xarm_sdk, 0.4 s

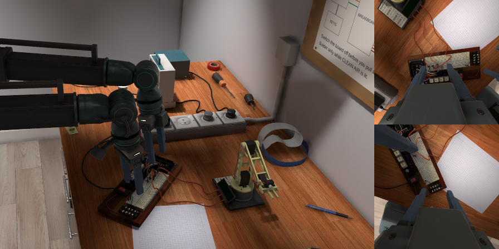R 797 -231 874, 14 4 -99, 30 -95 1, 50. L 890 -125 876, 14 -14 -98, -71 -71 0, 50. Camera 584 -1073 1619, 32 78 -54, 94 -32 9
right.set_servo_cartesian([797.5, -230.5, 874.0, 179.7, -8.3, 17.7])
right.set_gripper_position(529)
left.set_servo_cartesian([890.1, -125.4, 875.9, 179.9, -11.2, -44.9])
left.set_gripper_position(533)

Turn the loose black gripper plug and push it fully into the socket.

finish()
